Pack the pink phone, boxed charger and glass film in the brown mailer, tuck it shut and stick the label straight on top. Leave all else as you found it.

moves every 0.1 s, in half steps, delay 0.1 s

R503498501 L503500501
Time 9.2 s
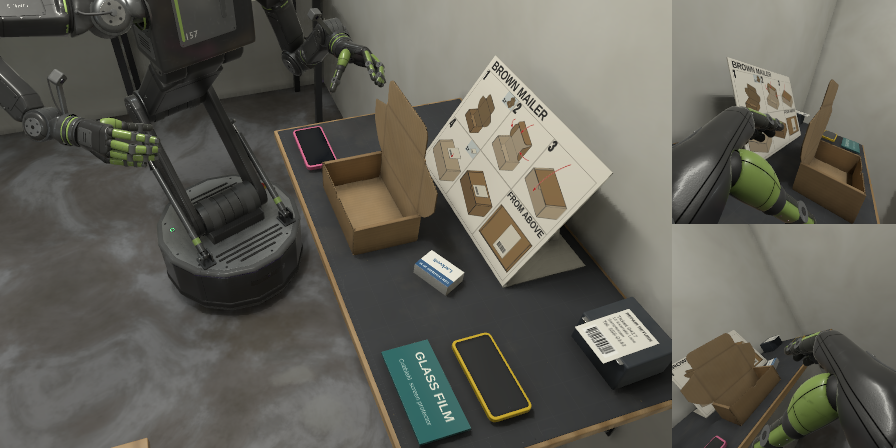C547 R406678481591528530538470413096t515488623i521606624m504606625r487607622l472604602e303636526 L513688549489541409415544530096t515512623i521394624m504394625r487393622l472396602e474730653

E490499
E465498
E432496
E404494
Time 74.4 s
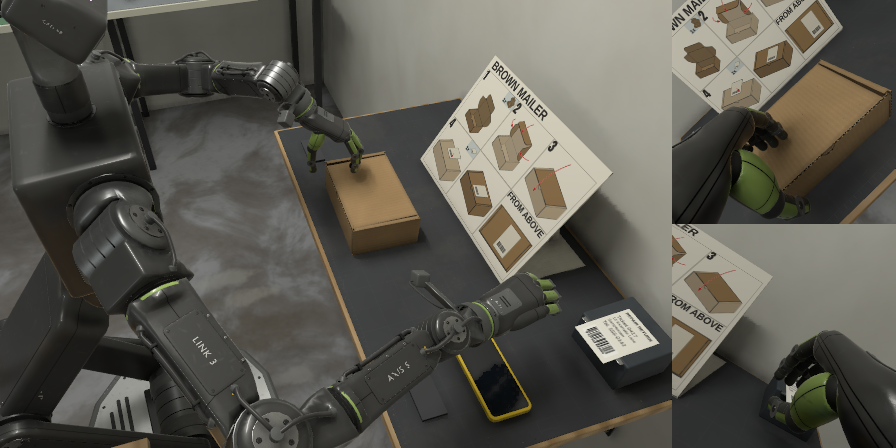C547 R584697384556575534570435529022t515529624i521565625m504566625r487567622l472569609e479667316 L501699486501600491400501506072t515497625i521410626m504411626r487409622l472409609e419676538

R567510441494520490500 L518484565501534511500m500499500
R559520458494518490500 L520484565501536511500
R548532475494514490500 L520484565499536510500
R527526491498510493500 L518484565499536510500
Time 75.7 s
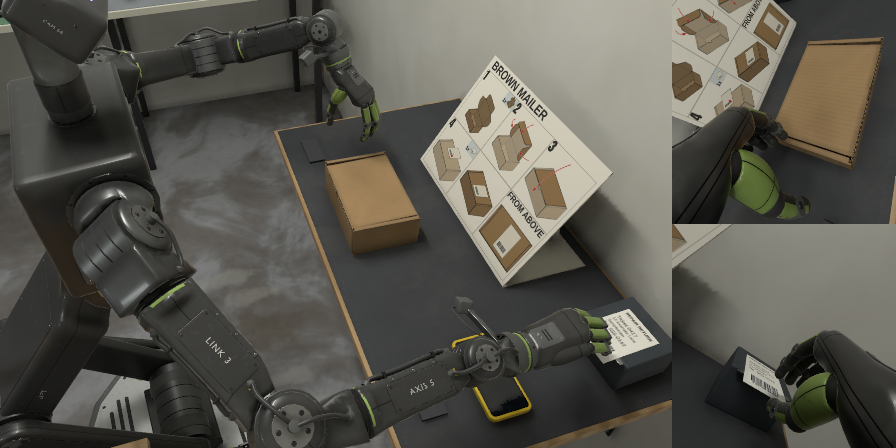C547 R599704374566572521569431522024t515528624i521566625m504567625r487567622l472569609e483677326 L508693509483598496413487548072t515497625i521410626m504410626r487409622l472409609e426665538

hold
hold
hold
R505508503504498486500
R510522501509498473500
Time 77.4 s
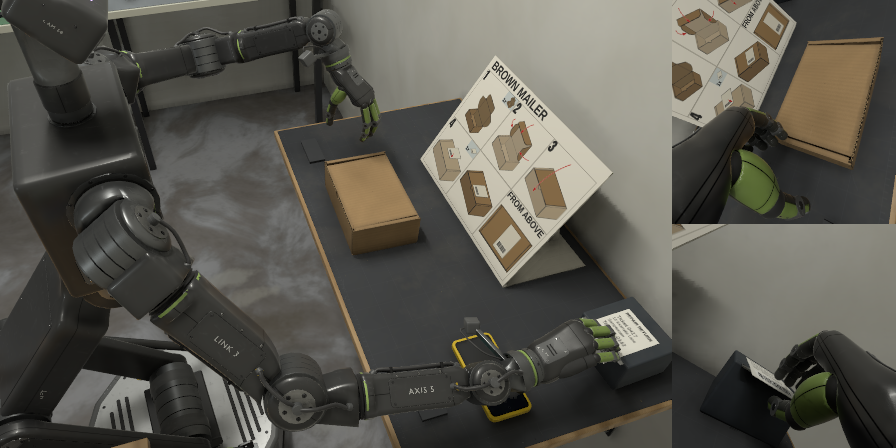C547 R608710376578557526554418518016t515532624i521563625m504562625r487562622l472564609e484694348 L508693509483598496413487548072t515497625i521410626m504410626r487409622l472409609e425665538

Rt500504500i500496500m500495500r500494500l500494500
Rt500504500i500496500m500495500r500494500l501494500
Rt500505500i500496500m500495500r500494499l501494500
Rt500505500i500496500m500495500l500495500
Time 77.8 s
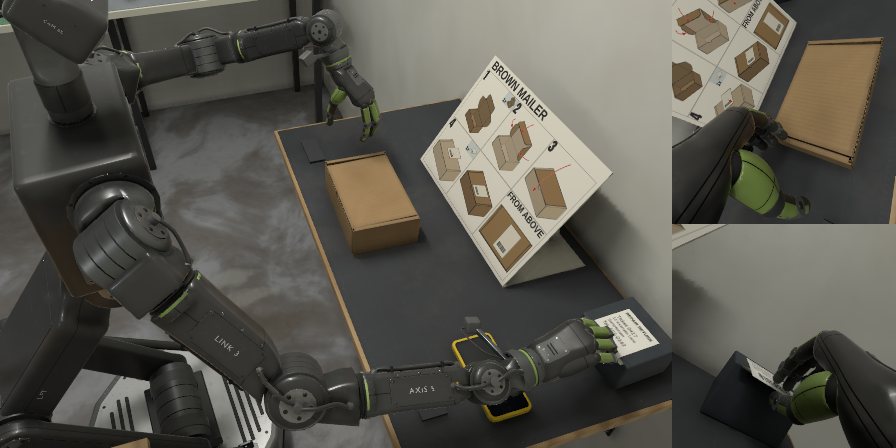C547 R608709376578557526554418518007t515536625i521559625m504557625r487556622l472558609e484694348 L508693509483598496413487548072t515497625i521410626m504410626r487409622l472409609e425665538

Rt500505500i500495500m500499500
Rt500502499i500495500r500499500
Rm500500499
Rt500510497i500497498m500496498l500498500
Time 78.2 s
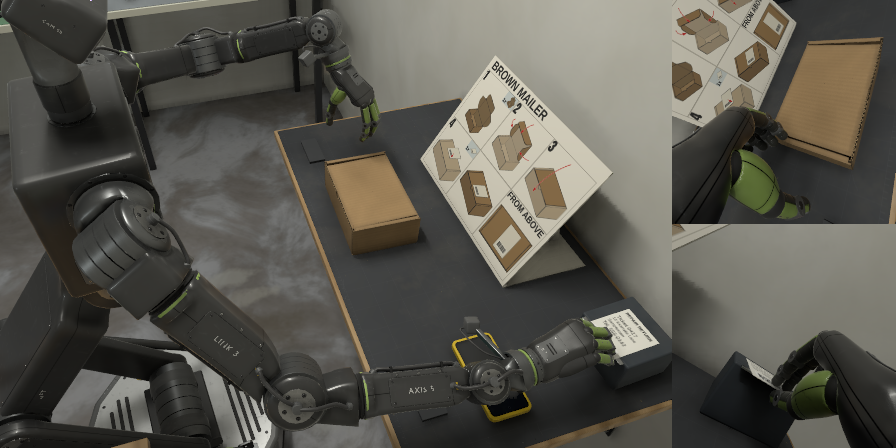C547 R607709376578557526554418518003t515537625i521555626m504556626r487553622l472553609e484694348 L508693509483598496413487548072t515497625i521410626m504410626r487409622l472409609e425665538

Rt501518494i499495497m500494498r500498499
Rt502522492i499493496
Rt502519493i499492497m500493497r501496498
Rt502516494i499491496m501492496
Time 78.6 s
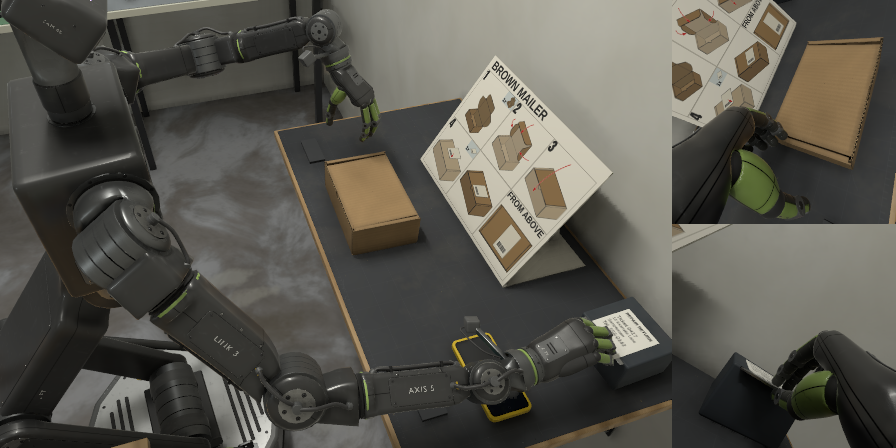C547 R607709376578557526554418519000t515541624i521555625m504556626r487553622l472551609e484694348 L508693509483598496413487548072t515497625i521410626m504410626r487409622l472409609e426665538

R500502500
Rt502515495
hold
R499502502
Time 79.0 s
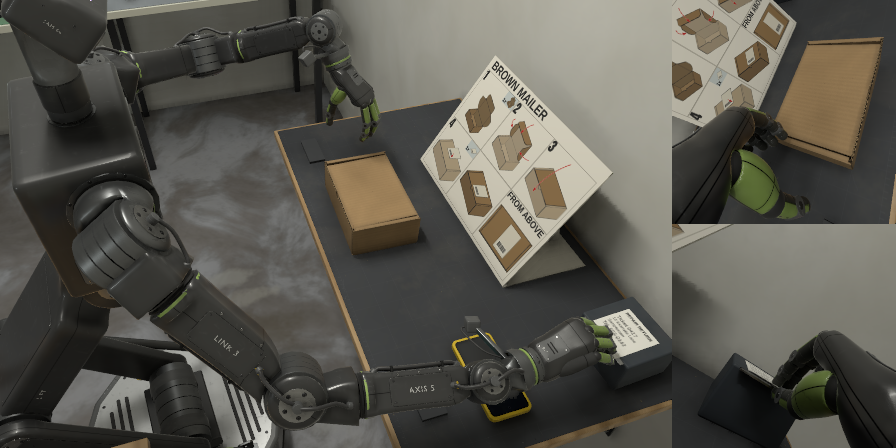C547 R608708376578557526554418519000t515542624i520554625m505555625r487553621l472551609e484694348 L508693509483598496413487548072t515497625i521410626m504410626r487409622l472409609e426665538

hold
hold
hold
R503488503
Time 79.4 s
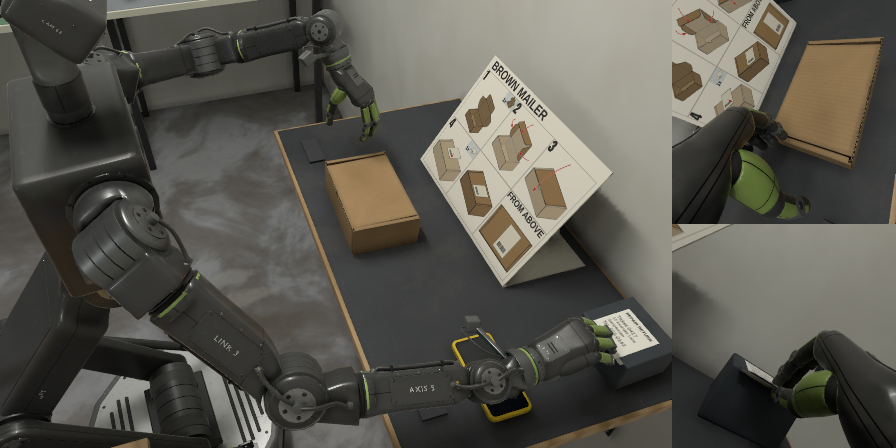C547 R608708376578557526554418519000t515542624i520554624m505555625r487553621l472551609e484694348 L508693509483598496413487548072t515497625i521410626m504410626r487409622l472409609e426665538

R509474504
R515460506
R519452507i500493498
R519446507t502514494r500499500
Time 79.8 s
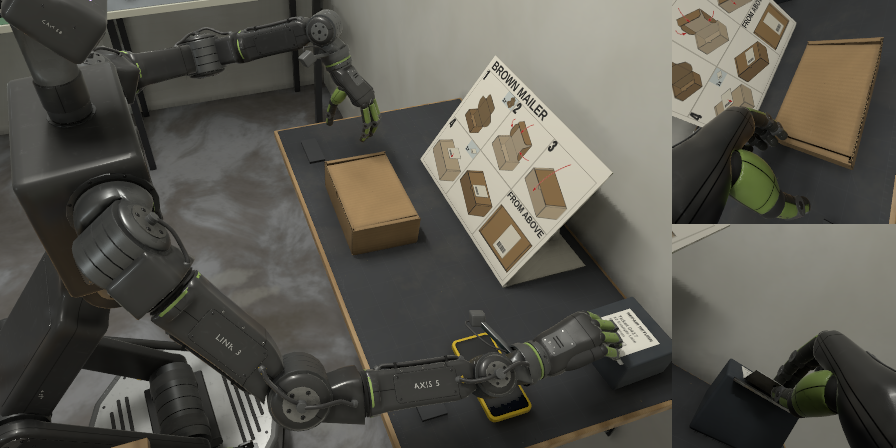C547 R610703377578557526554418519000t515543624i520553624m505553625r488550621l472551609e487689346 L508694509483598496413487548072t515497625i521410626m504410626r487409622l472409609e426665538

R517444507
R513444506
R501444504
R476440498
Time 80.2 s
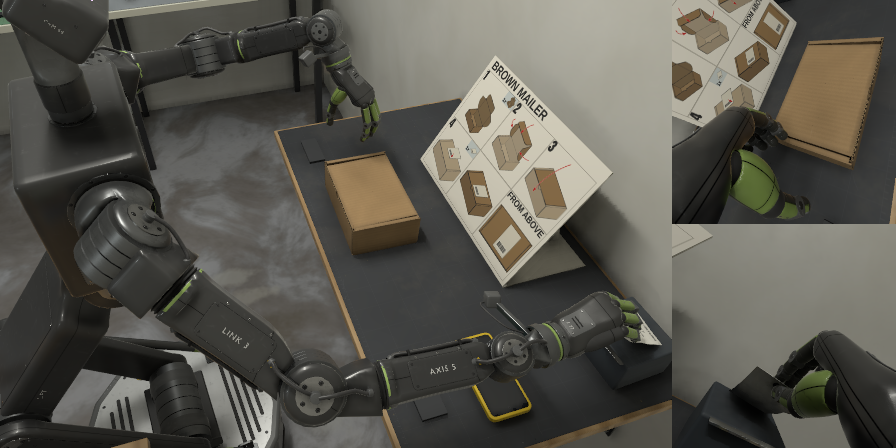C547 R614692378578557526554418518000t515543624i521554625m505553625r488550621l472551609e491682342 L508694509483598496413487548072t515497625i521410626m504410626r487409622l472409609e425665538

R452442500
R435458520
R426478546
R422490566t501513495i500491496r500499500e475510477
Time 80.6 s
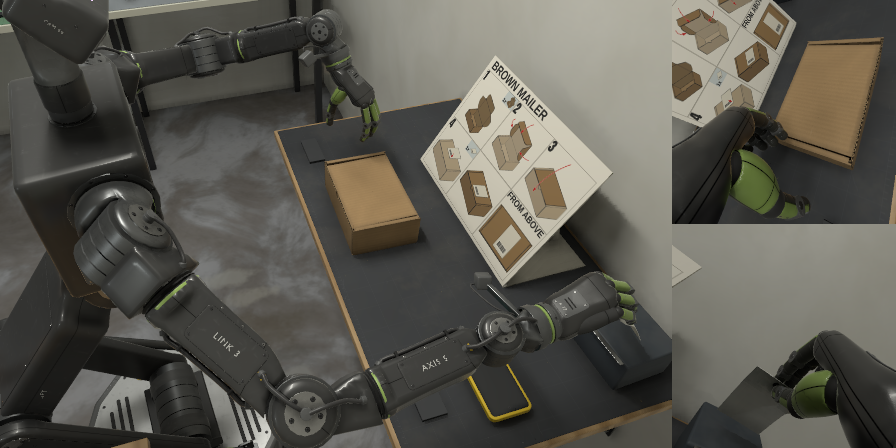C547 R604683381578557526554418518000t515543624i521554625m505553625r488550621l472551609e485678329 L508693509483598496413487548072t515497625i521410626m504410626r487409622l472409609e425665539

R422494575500502500500e480514489
R422496576e486516496
R422498576e491520504
R422496575500500500500e493522511
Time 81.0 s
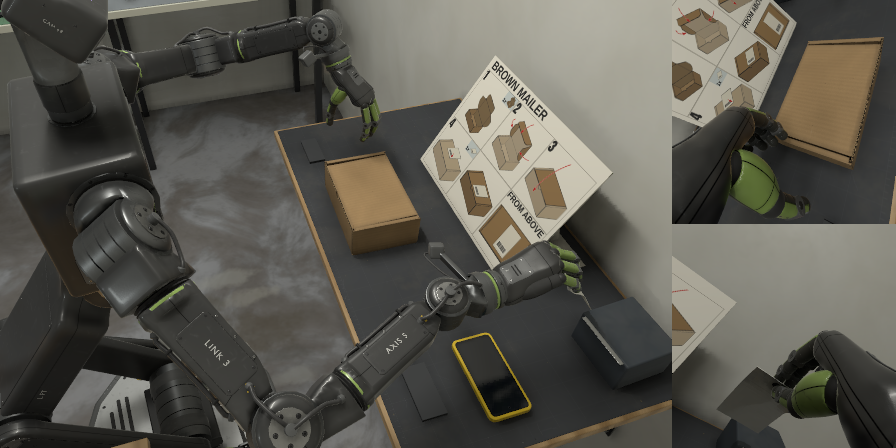C547 R589682394578557525555418517000t515543624i521554625m505553625r488550621l472551609e481681327 L508694509483598496413487548072t515497625i521410626m504410626r487409622l472409609e425665538

R422496575500502500500e497524520
R422498575e499528527
R422498576e501532535
R422498575500502500500e501536542
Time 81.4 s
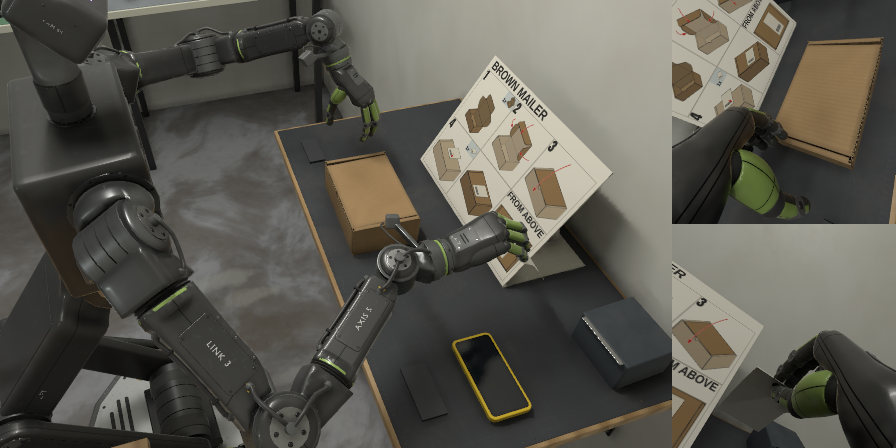C547 R570682412578557524555418517000t516543624i521554625m505553625r488549621l472551609e480688332 L508694509483598496413487548072t515497625i521410626m504410626r487409622l472409609e426666538

R422498575e501538550
R422498575e500538556
R422498575e500538564
R422498575500502500500e498540570
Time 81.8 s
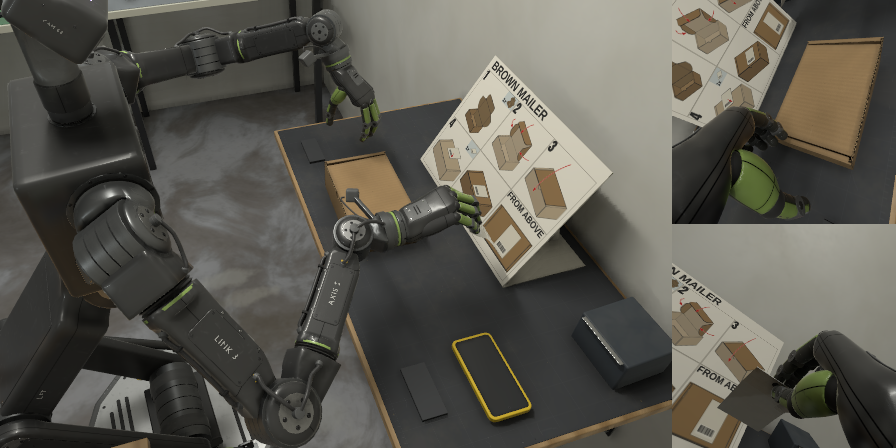C547 R556682426579557524555418516000t516543624i521554625m505553625r488549621l472551609e480694340 L508693509483598496413487548072t515497625i521410626m504410626r487409622l472409609e426665538

R422498575e494538577
R422496575500502500500e491534580
R422498575e486532583
R422498575e483530587
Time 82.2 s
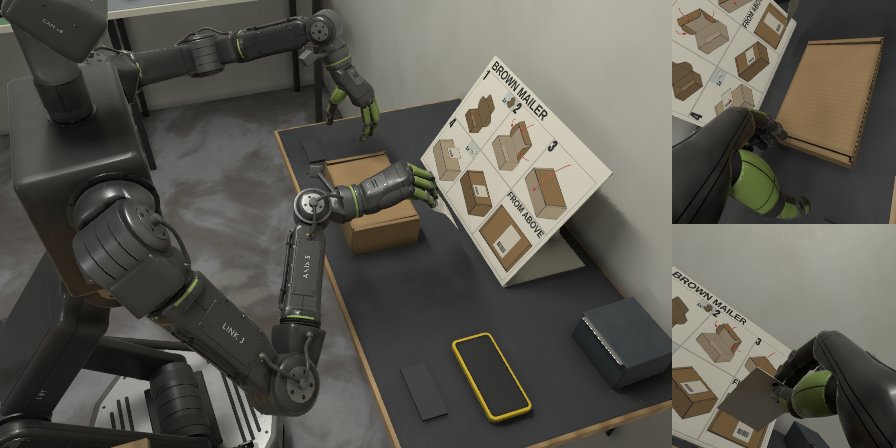C547 R537681444579557522555418515000t516543624i521554625m505553625r488549621l472551609e478704361 L508693509483598496413487548072t515497625i521410626m504410626r487409622l472409609e426665538

R423500573500502500500e479526588
R423500573t501512496m500493497r500499500e476520589
R422498575e472514590
R423498573499502502500e468510589
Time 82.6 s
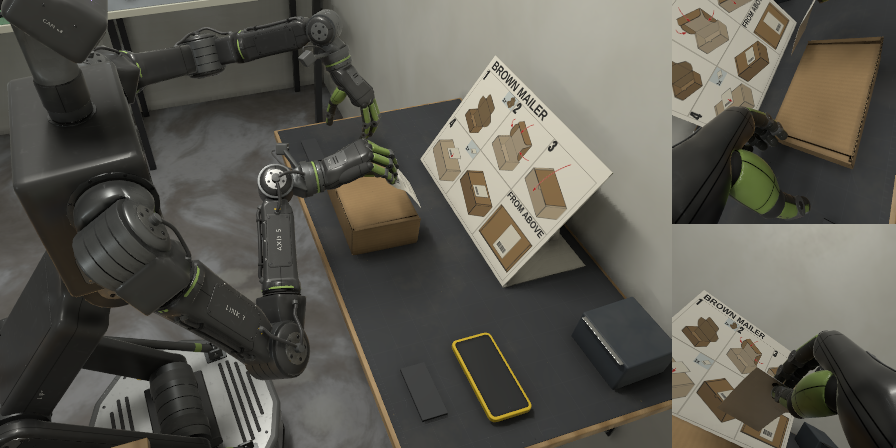C547 R520681461579557521555418515000t515543624i521554625m505553625r488549621l472551609e472709380 L508694510483598496413487548072t515497625i521410626m504410626r487409622l472409609e426666538

R428498568e468504582
R454498542
hold
R499498496
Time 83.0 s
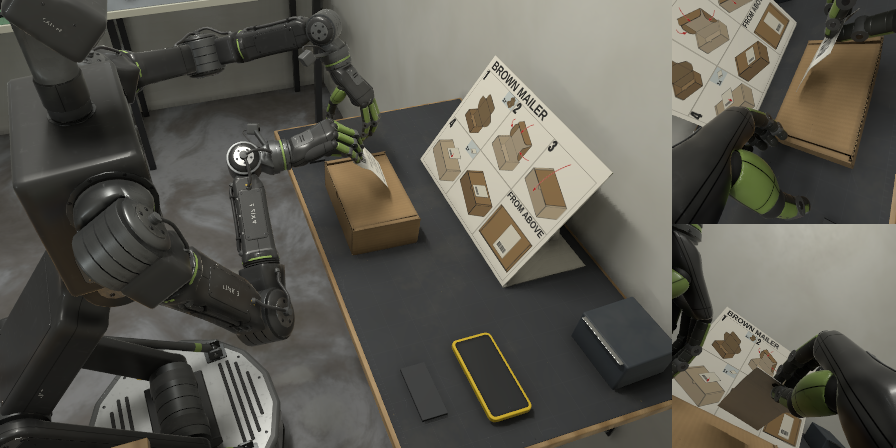C547 R508681472579557521555418514000t515543624i521554625m505553625r488548621l472551609e468709391 L508694510483598495413487548072t515497625i521410626m504410626r487409622l472409609e426665538

hold
hold
hold
R499500498
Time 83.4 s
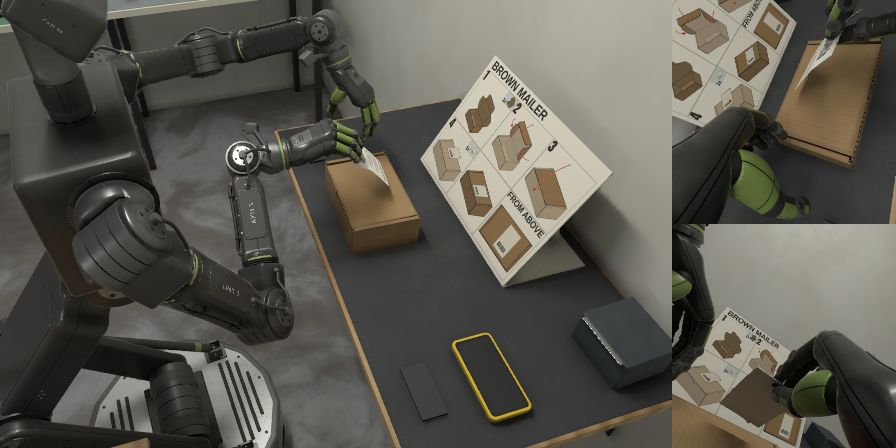C547 R509681472579557521555418514000t515543624i521554625m505553625r488548621l472551609e468709391 L508694509483598496413487548072t515497625i521410626m504410626r487409622l472409609e426665538

R499500496
hold
hold
hold
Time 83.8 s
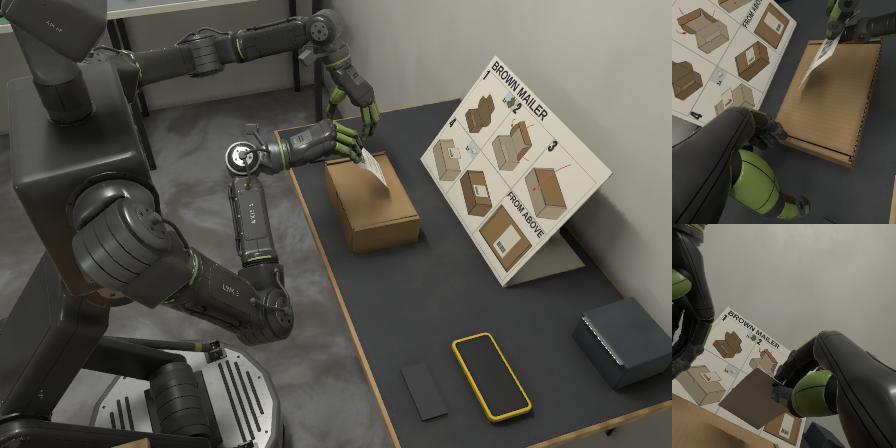C547 R508681472579557521555418514000t515543624i521554625m505553625r488548621l472551609e468709391 L508694510483598496413487548072t515497625i521410626m504410626r487409622l472409609e426665538

R522514502496494499500
R542528507492490498500
R538532504494492498500
R520528501497494497500
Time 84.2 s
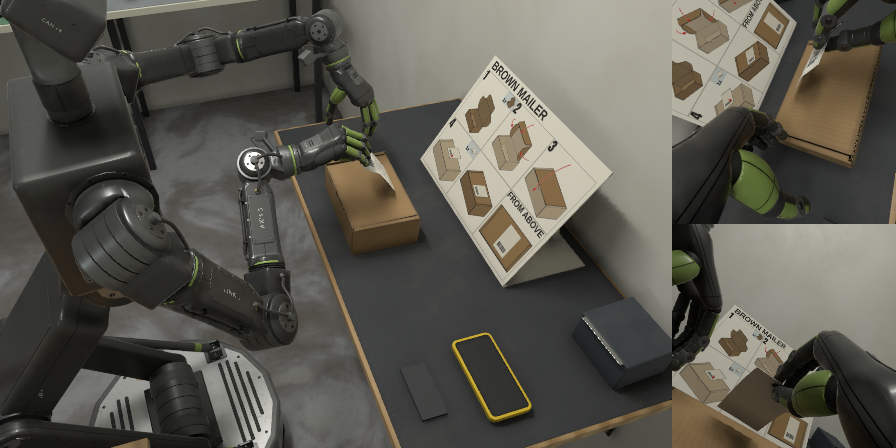C547 R515686473579558522554418520000t515543624i521554625m505553625r488548621l472551609e470709386 L508694510483598496413487548072t515497625i521410626m504410626r487409622l472409609e426665538

R499528498
R485528494 L500498492
R477532492e489510489 L514502456
R475534491e489510489 L528508416500502500500
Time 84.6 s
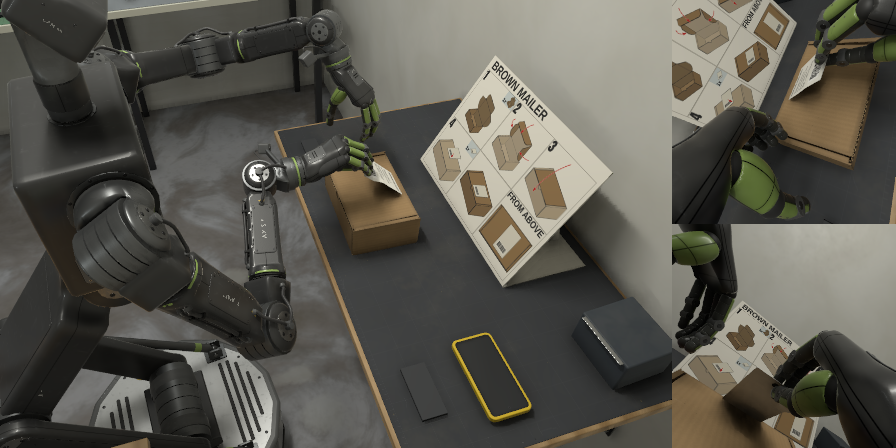C547 R513693473579557523553418522000t515543624i521554625m505553625r488548621l472551609e468711383 L509694506483598495413487548072t515497625i521410626m504410626r487409622l472409609e427666537

R478536490e485510488 L538510396500504500500
R482538491e482510489 L537510398
R485540494e484508490 L531512415499502498500
R486538496e487508493 L521518435
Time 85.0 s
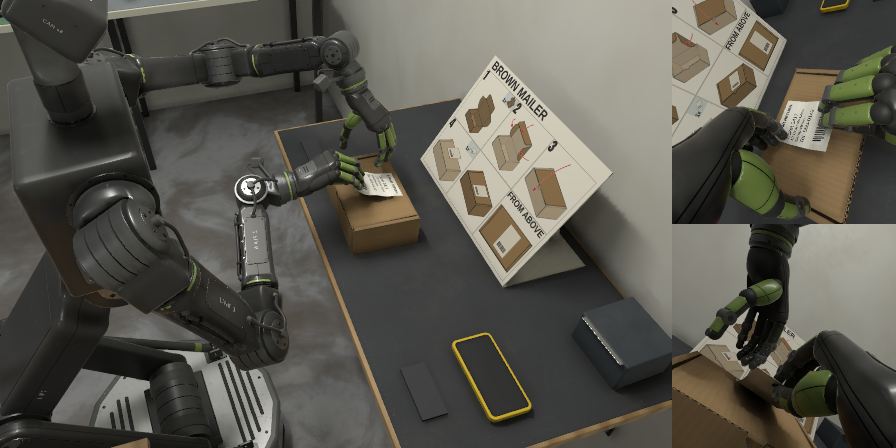C547 R509702471579557523553418522000t515543624i521554625m505553625r488548621l472551609e465713380 L517697486483598495414488550072t515497625i521410626m504410626r487409622l472409609e438668528

R492522498e493504496 L512524462
R496508499e498500499 L503530482
L496528493
L491522494
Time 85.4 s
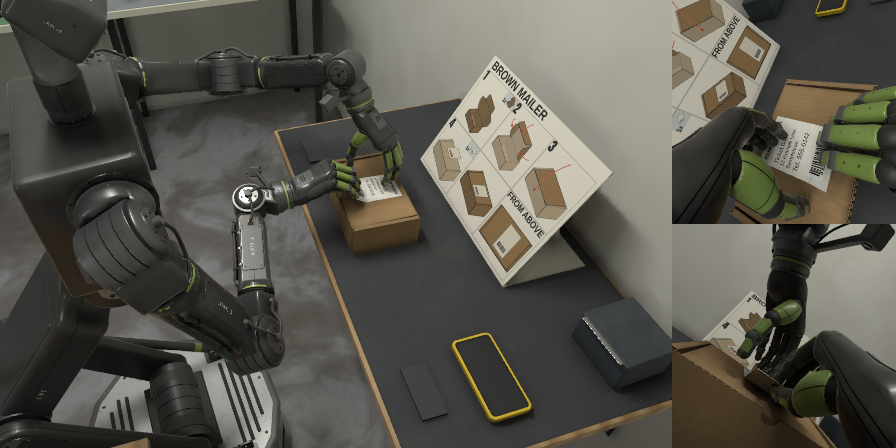C547 R508705471579557523553418521000t515542624i521553625m505553625r488549621l472551609e464713379 L518703480484599495414488550072t515497625i521410626m504410625r487409622l472409609e439671525

Rt502513495m500494496r500498499 L483510493
L477510492
L481510495m501500501
hold
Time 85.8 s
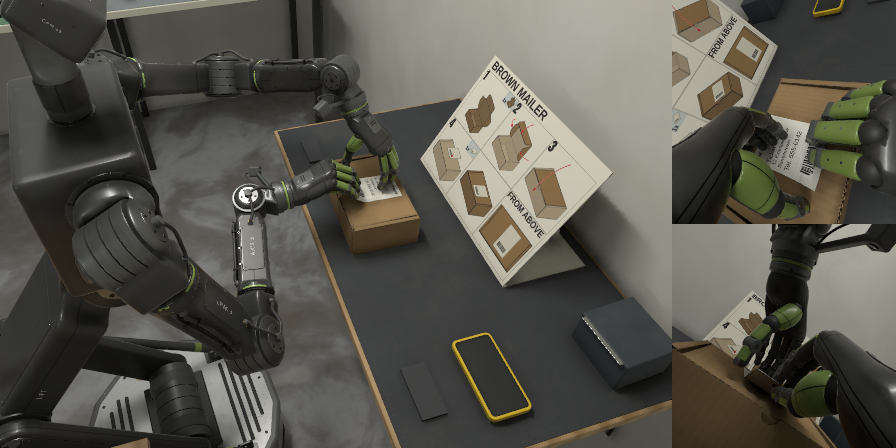C547 R508705471579557523553418522000t516542624i521553625m504553624r487548621l472551609e464713379 L516703479486599495414490550073t515497625i521410626m503409625r487409622l472409609e437672527

Lm502501501
hold
Rt501510497i499494498m500496498
Rt500503499i500498499m500498499r500499500
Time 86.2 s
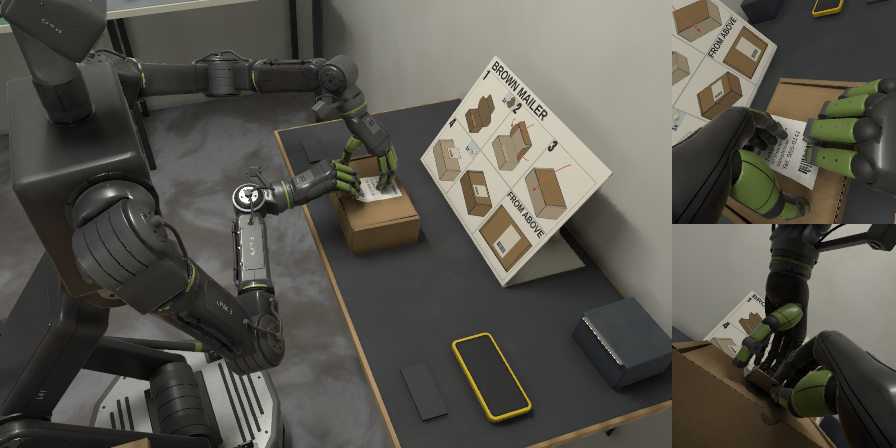C547 R508705471579557523553418522000t516542624i521553625m504553624r487548621l472551609e464713379 L516703480486599494414490550073t515497625i521410626m504409625r487409622l472409609e437672527

Rt500499500i500501500m500501500r500501500l500501500
Rt500497500i500503500m500503500r500504500l500504500 Lm501502501
Rt500495500i500505500m500505500r500506500l500506500
Rt500489499i500509500m500508500r500508500l500513500
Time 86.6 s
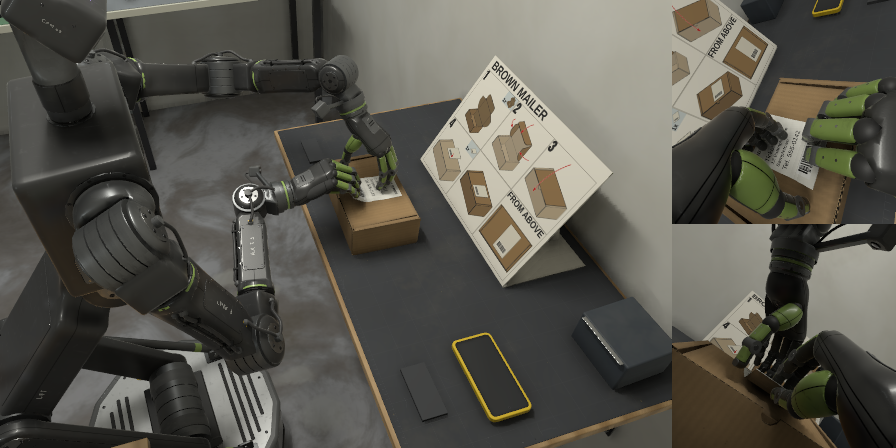C547 R508705471579557523553418522001t515539624i521556625m504555624r487551621l472554609e464713379 L516704480486599494414490550072t515497625i521410626m504409625r487409622l472409609e437672527

Rt500489500i500506501m500507501r500509500l500509500
Rt500490500r500509501l500507500
R498496499499500502500t499488500i500505501m500506501r500511501l500507500
R502496501496500514500t499483499i500510500m500510500r500511501l500510500 Lm500501502
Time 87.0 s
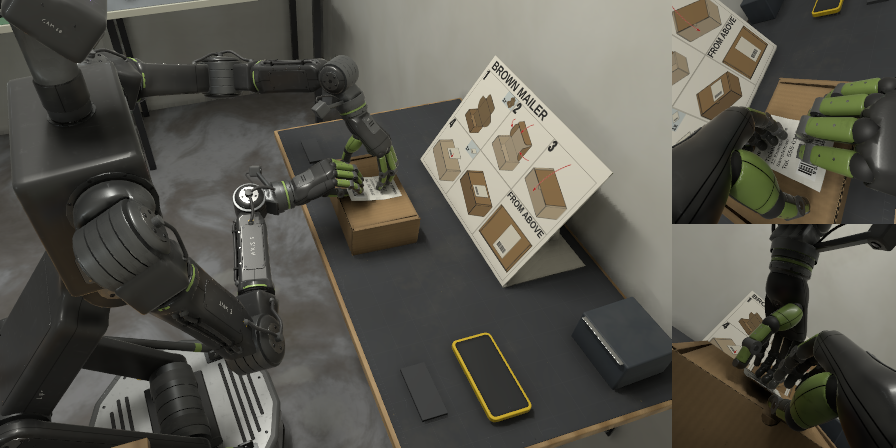C547 R508705471579557523553418522016t516531624i521562626m504562625r487561621l472564609e464713379 L516704479486599494414490550072t515497625i521410626m505410625r487409622l472409609e437672527

R506496500494500523500t499482499r500510500l500510500
R508496500492500529500t499482500m500506500 Lm499500502
R508496502492500531500t499484500
R508496502492500531500t499485501 Lm499499501
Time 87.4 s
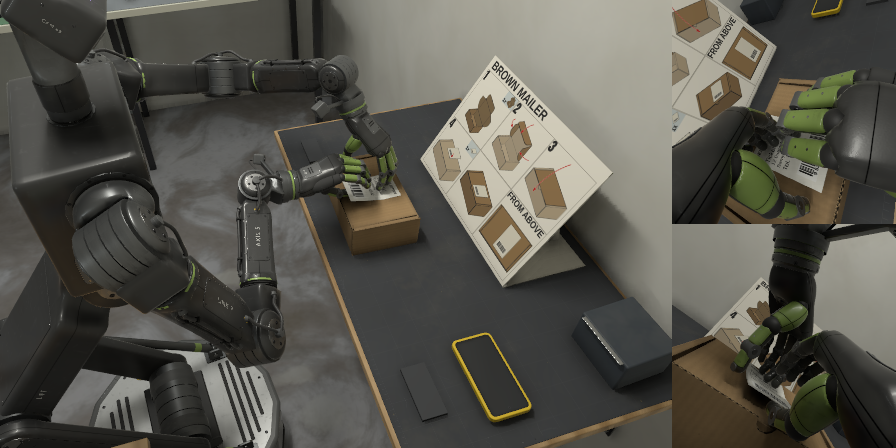C547 R510704472567572520568431525035t515522622i521572625m504572625r487572622l472575610e465712384 L516703479486599494414490550071t515497625i521410626m505411626r487409622l472409609e437672527

R508498502492500531500t499487502 L496508501
R510498501492500531500e513488528 Lm499498501
R510500501492500529500t499491502
R502500499495500519500t499493502 Lm499498500
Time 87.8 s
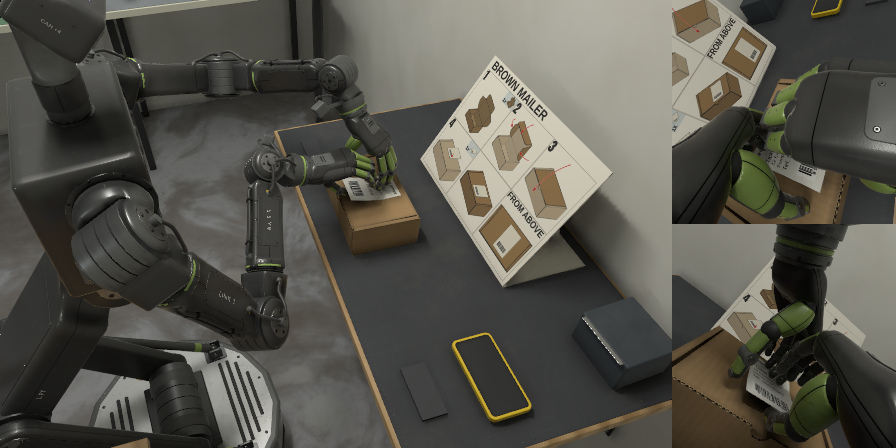C547 R512704472552584516579446528041t515516623i521572625m504572625r487573622l472575610e466711388 L516703479486599494414490550071t515497625i521410626m504411626r487409622l472409609e437672527

R493500496t499495501
R488500497t499496501 Lm499497500
R486500496t500498501
R485498494t500499501 Lm499497501
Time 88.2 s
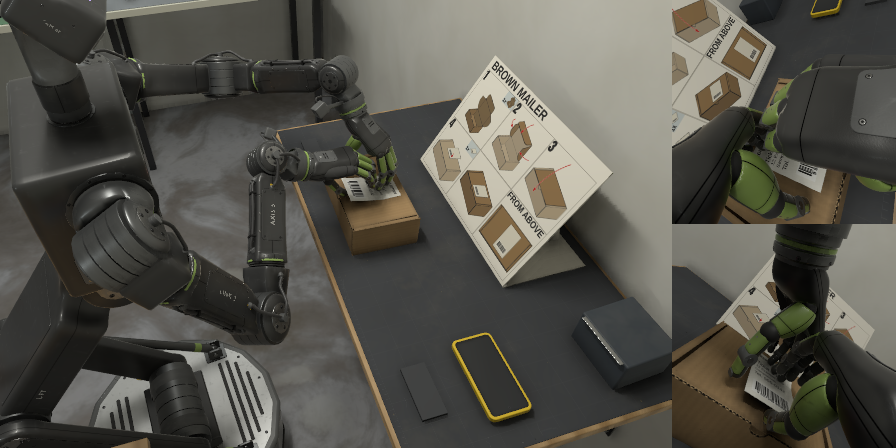C547 R510703472547587514582451529042t514515625i521572625m504572625r487573622l472575610e466710391 L516704479485599494414490550072t515497625i521410626m504411625r487409622l472409609e437672527

R483496493t500500501
R477492492t500501500 Lm499497501
R471490492t501503499
R481492495t501504499
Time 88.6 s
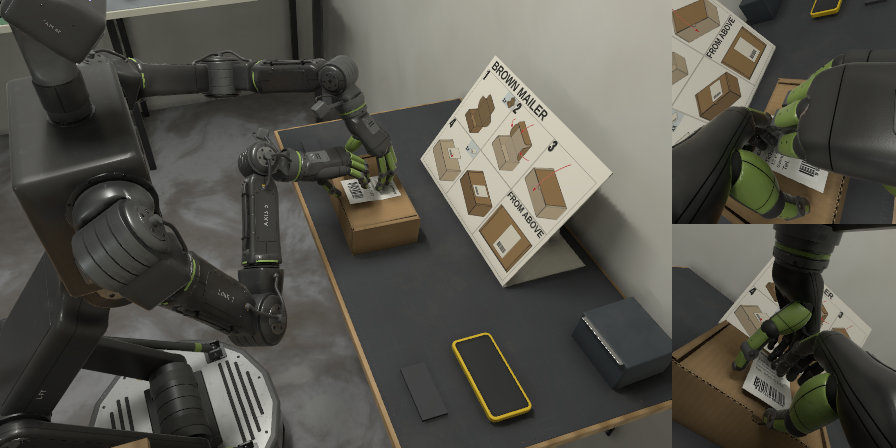C547 R505702471547587514582451529040t515517625i521572625m504572625r487573622l472575610e464711391 L516704479485599494414490550072t515497625i521410626m504410625r487409622l472409609e437672527

Rt500504499 Lm499496501
R501498498t500503500
Rt500502500
R498496491 L499506502
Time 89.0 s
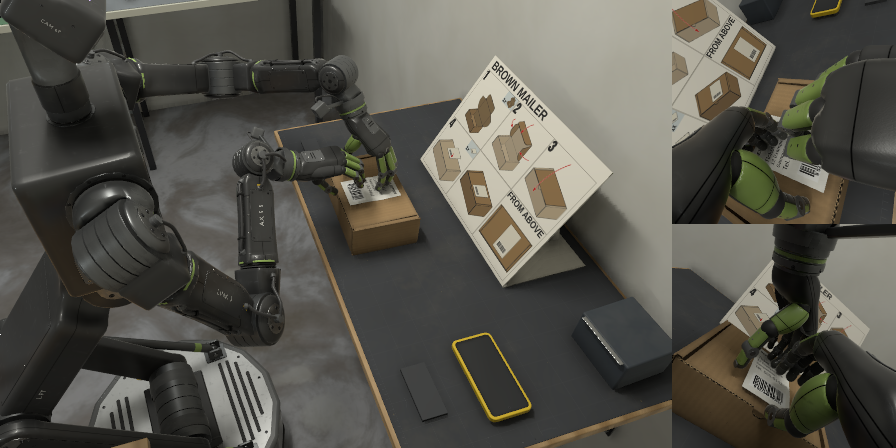C547 R504702471547587514582451529036t515521625i521572625m504572625r487573622l472575610e464711391 L515704479485599494414490550072t515497625i521410626m504410625r487409622l472409609e437672527

R499488456 L507506504
R503478420502500501500t500495500i500506500m500506500r500506500l501506500e511506437 L515504506
R514474402506498500500t500488500i500512500m500512500r500512500l501509500e514504415 L521504506
R528474402509496498500e513500404 L517504505m498495502
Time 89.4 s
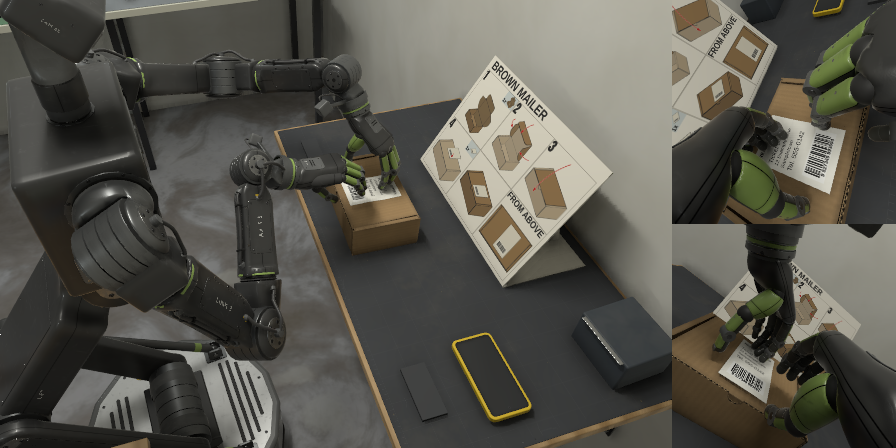C547 R506698457547587516582451528046t515516625i521578626m504578625r487578622l473580610e466712379 L518703480485599494414490550071t515497625i521410626m504411625r487409622l472409609e439671525

R539476407511496497500l500505500e511496397 L492504498
R545476408516496496500l500504500e508486390 L463504492m498493502
R547476409515496498500e502478383 L445508488m500494501
R547476409515496498500e496468381 L440508484m501498500
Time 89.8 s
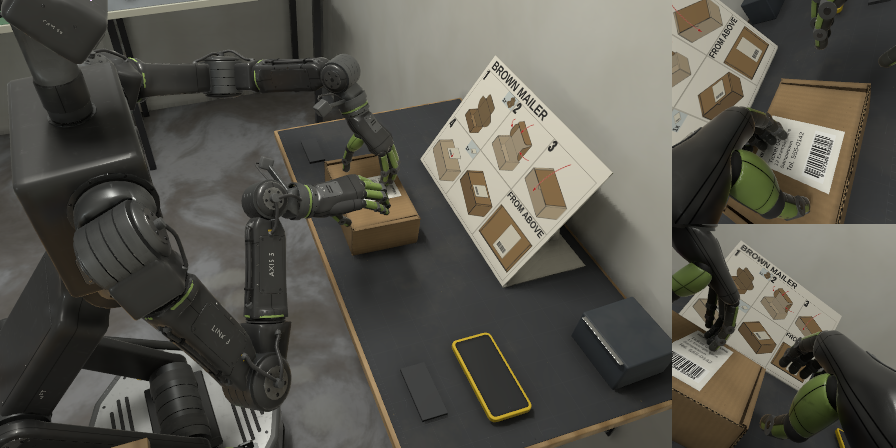C547 R514694440547585525581447527060t515509625i521584625m504584625r487584622l473586610e467711362 L515703479486599495414490550074t515497625i521410626m502405626r487409622l472409609e437672527

R547476409516496496500e489458379 L440508484m502502500
R547476409516496496500e483450378 L442508485m502504500
R546474411516496496500e477440382 L443508487m502506500
R542476418515498498500e472436395 L447502490m501506500
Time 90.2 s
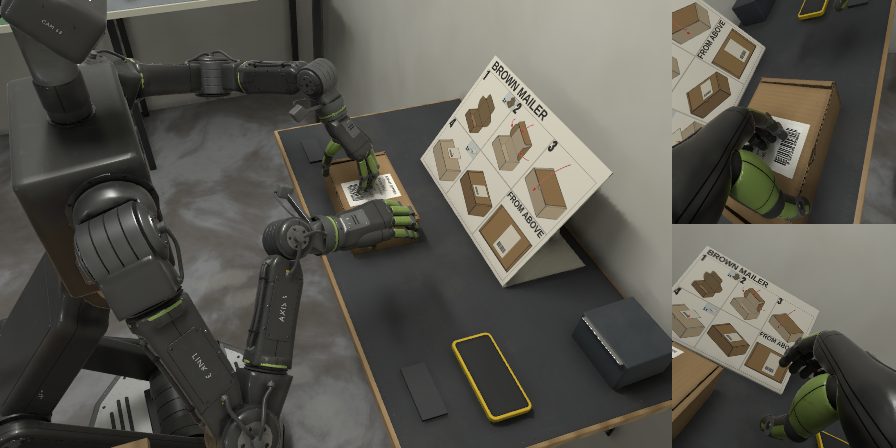C547 R525689421548580536579443523060t515509625i521584625m504584625r487584622l473587610e465703335 L504704476486599495414490550075t515497625i521410626m503404625r487409622l472409609e430675531

R526484449509498498500e479458439 L462476502m501506501
R509494482e491486479 L481448518t500508500i500492500m501496501r500492500l500492497
Re498500499 L489438541t500515498i500487499m500485499r500487500l500487494
L486442560m500485499r500489500
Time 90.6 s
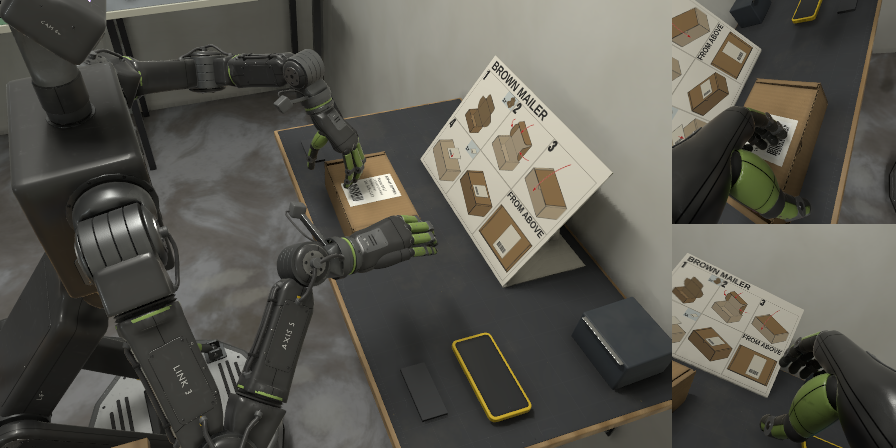C547 R530687412548578541578441521060t515509625i521584625m504584625r487585622l473587610e461693321 L498697478484599495414489550080t515501625i521405626m505406626r487404622l472406607e427673534

L484448576i500493499r500493500
L482452584i500496499r500496500
L481454586l500499499
L482454584t500501500
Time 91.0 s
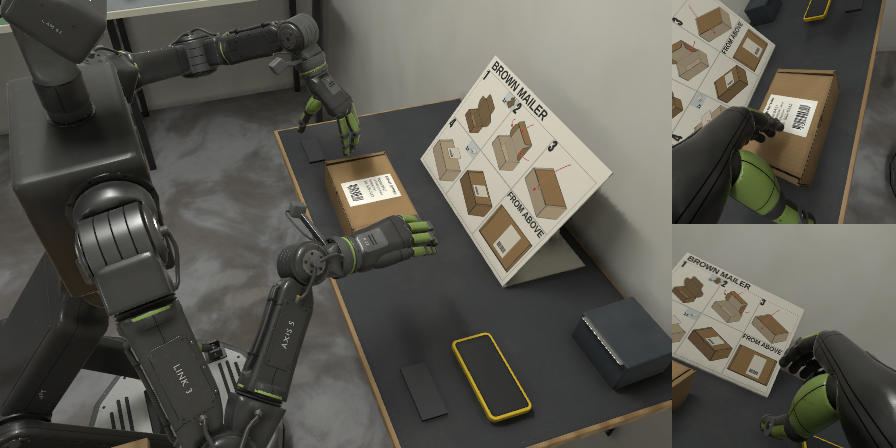C547 R529687412548578541578441521060t515509625i521584625m504584625r487585622l473587610e461693321 L494687494484599495414489550096t515512623i521395624m504394625r487394622l472396603e421667540

L482454584
L483456580
L489472549
L494490515
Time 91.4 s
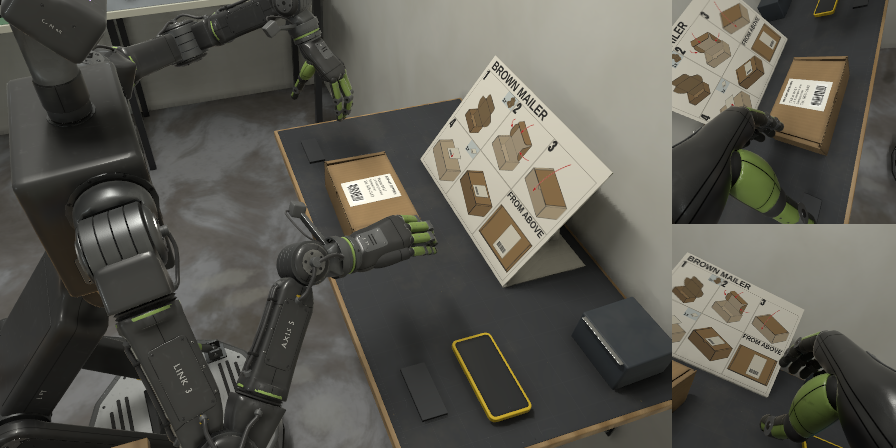C547 R529687412548578541578441521060t515509625i521584625m504584625r487585622l473587610e461694321 L491678511484599495414489550096t515513623i521395624m504394625r487393622l473399604e415661545

L498498499
hold
hold
hold
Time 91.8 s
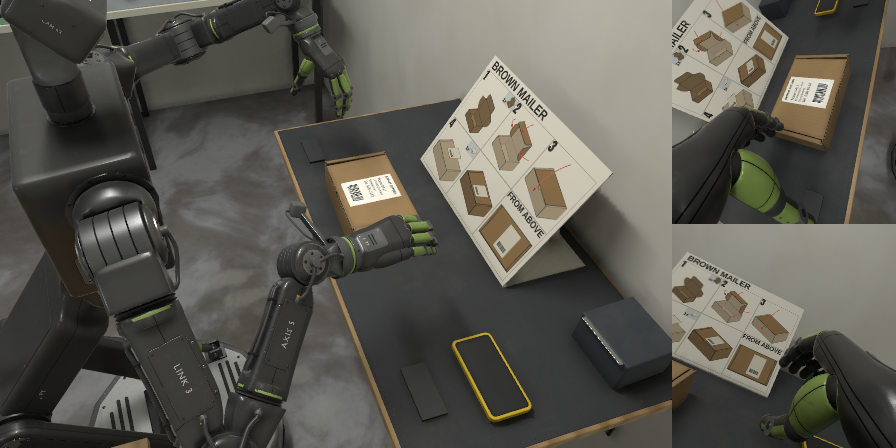C547 R530687412548578541578441521060t515509625i521584625m504584625r487585622l473587610e461694321 L491677512484599495414488550096t515512623i521395624m504394625r487393622l473399604e414661545

hold
hold
hold
hold
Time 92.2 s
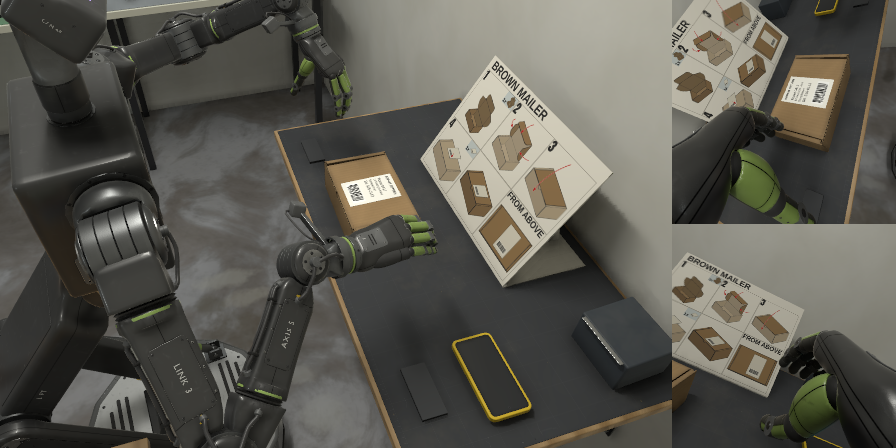C547 R530687412548578541578441521060t515509625i521584625m504584625r487585622l473587610e461694321 L491678512484599495414488550096t515512623i521395624m504394625r487393622l473399604e414661545

hold
hold
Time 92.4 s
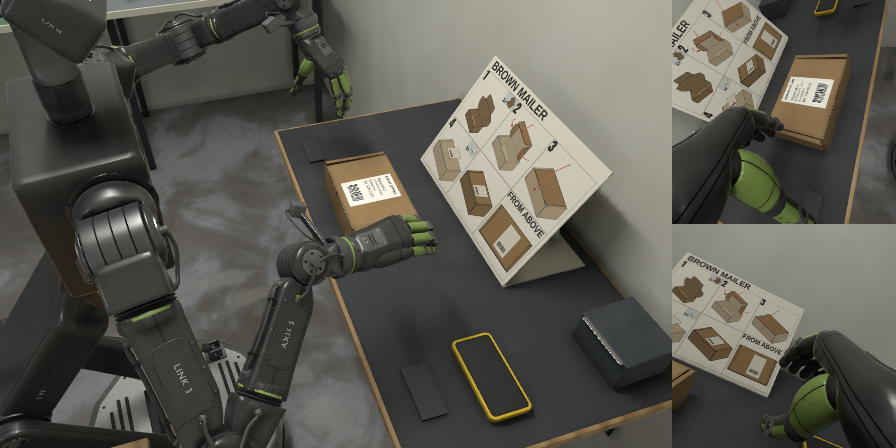C547 R530687412548578541578441521060t515509625i521584625m504584625r487585622l473587610e461694321 L491678512484599495414488550096t515512623i521395624m504394625r487393622l473399604e414661545

hold
hold
hold
hold
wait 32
done
